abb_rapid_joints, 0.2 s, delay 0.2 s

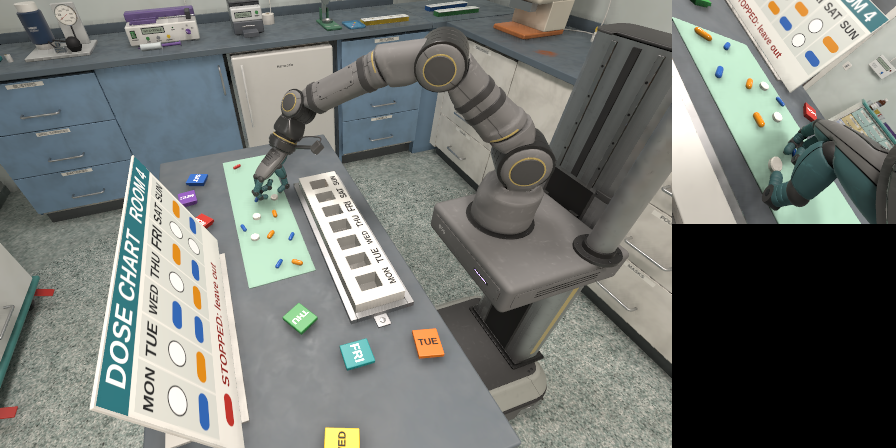R joints 28 38 -9 81 50 48 -84, 549 -218 10, 0 0 -100, 94 34 0, 16, tips 14 19 90, 14 58 91, 5 36 62. Torso joints 496. Base. Camera 607 486 536, -22 -71 -67, -95 31 -2
MoveAbsJ [27.7,38.5,-8.9,81.3,49.7,47.9,-83.6], vmax, fine, tool0;
g_MoveTo 15.8;
Set_thumb [13.9,18.6,90.3];
Set_index [14.2,57.9,91.2];
Set_middle [5.4,36.2,62.2];
Set_torso [495.6];
Set_base [0.0,0.0,0.0];

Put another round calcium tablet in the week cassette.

MoveAbsJ [28.2,39.4,-8.3,81.9,50.4,46.8,-85.0], vmax, fine, tool0;
g_MoveTo 8.0;
Set_thumb [14.8,24.0,90.3];
Set_index [14.8,52.6,91.2];
Set_middle [5.5,36.2,62.3];
